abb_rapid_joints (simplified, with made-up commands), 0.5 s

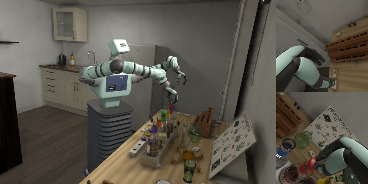R joints 121 11 -96 66 -106 61 -140, 513 191 1086, 1 0 -100, 87 50 1, 6, tips 13 29 103, 17 45 103, 3 50 104. L joints -31 100 61 124 131 -142 149, 324 478 1162, 0 0 -100, -37 -93 0, 44, tips 13 -11 105, 18 -68 105, 3 -68 106. Torso joints 267. Base. Camera 1314 -672 1448, -78 57 -25, 57 82 6
T_ROB_R: MoveAbsJ [120.8,11.4,-95.5,65.6,-105.9,60.5,-140.1], v10, fine, tool0;
T_ROB_R: g_MoveTo 6.1;
T_ROB_R: Set_thumb [12.8,29.0,103.3];
T_ROB_R: Set_index [17.2,45.4,103.1];
T_ROB_R: Set_middle [3.3,49.9,104.2];
T_ROB_L: MoveAbsJ [-30.6,100.1,60.6,123.6,131.3,-142.3,149.0], v10, fine, tool0;
T_ROB_L: g_MoveTo 44.4;
T_ROB_L: Set_thumb [12.7,-10.9,104.6];
T_ROB_L: Set_index [17.6,-68.1,105.4];
T_ROB_L: Set_middle [3.4,-67.7,105.8];
Set_torso [267.2];
Set_base [0.0,0.0,0.0];

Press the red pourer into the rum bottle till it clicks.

T_ROB_R: MoveAbsJ [121.7,12.7,-95.5,67.7,-105.9,61.1,-139.4], v20, fine, tool0;
T_ROB_R: g_MoveTo 9.1;
T_ROB_R: Set_thumb [12.7,27.0,102.9];
T_ROB_R: Set_index [17.1,47.6,103.1];
T_ROB_R: Set_middle [3.3,51.5,104.4];
T_ROB_L: MoveAbsJ [-30.7,100.1,61.3,123.8,132.0,-143.0,149.6], v20, fine, tool0;
T_ROB_L: g_MoveTo 44.8;
T_ROB_L: Set_thumb [12.5,-10.7,104.6];
T_ROB_L: Set_index [17.6,-67.9,105.3];
T_ROB_L: Set_middle [3.4,-67.8,105.8];
Set_base [0.1,-0.1,0.0];
